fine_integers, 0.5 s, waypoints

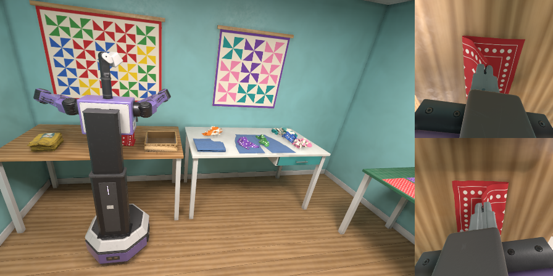R 427 -89 151, 5 1 -100, -98 -20 -5, 2. L 420 238 151, 4 -1 -100, 99 -15 5, 2. Base. Camera -1422 -417 881, 90 -19 -39, -17 -98 9
42750,-8898,15107,-24054,19561,-442,172,41958,23761,15145,23546,20189,372,181,0,0,0

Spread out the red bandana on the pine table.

42284,-8910,15333,-24019,19553,-525,0,41501,23765,15368,23504,20181,453,0,1184,0,-1
